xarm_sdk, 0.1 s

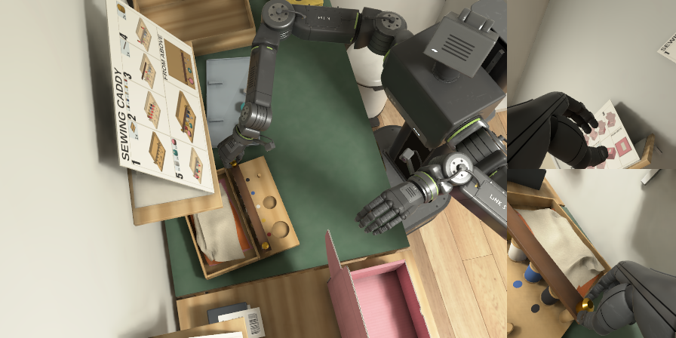R 612 -155 87, 1 0 -100, 100 7 1, 6, tips 13 26 104, 14 52 105, 6 37 56, -8 34 50, -18 33 46. L 492 241 491, 84 4 -54, -54 -3 -84, 26, tips 13 -20 104, 18 -59 105, 4 -59 105, -11 -60 102, -23 -61 92. Base. Camera 776 379 1458, -14 -33 -93, -87 49 -4
right.set_servo_cartesian([612.2, -154.7, 86.9, 179.7, 0.3, 93.8])
right.set_gripper_position(59)
right.move_thumb(12.9, 26.0, 104.2)
right.move_index(13.6, 51.5, 105.4)
right.move_middle(5.6, 36.9, 55.9)
right.move_ring(-8.3, 33.5, 50.5)
right.move_little(-17.6, 32.8, 45.7)
left.set_servo_cartesian([491.7, 240.8, 490.6, -122.9, -0.2, -87.2])
left.set_gripper_position(276)
left.move_thumb(12.8, -20.2, 104.4)
left.move_index(17.9, -58.7, 105.2)
left.move_middle(3.6, -59.3, 105.2)
left.move_ring(-10.7, -59.7, 102.4)
left.move_little(-23.1, -60.8, 92.1)
base.move(0.0, 0.0, 0.0)

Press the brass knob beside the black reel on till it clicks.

right.set_servo_cartesian([612.3, -154.5, 87.2, 179.7, 0.3, 93.8])
right.set_gripper_position(0)
right.move_thumb(13.8, 37.5, 101.2)
right.move_index(14.7, 42.0, 102.2)
right.move_middle(5.6, 37.9, 52.6)
right.move_ring(-8.2, 34.4, 47.5)
right.move_little(-17.7, 33.8, 43.8)
left.set_servo_cartesian([491.7, 240.9, 490.5, -122.9, -0.1, -87.2])
left.set_gripper_position(273)
left.move_thumb(12.9, -20.0, 104.4)
left.move_index(17.8, -58.2, 105.4)
left.move_middle(3.6, -59.3, 105.3)
left.move_ring(-10.7, -59.1, 101.7)
left.move_little(-23.0, -60.6, 92.1)
base.move(-0.1, -0.1, 0.0)
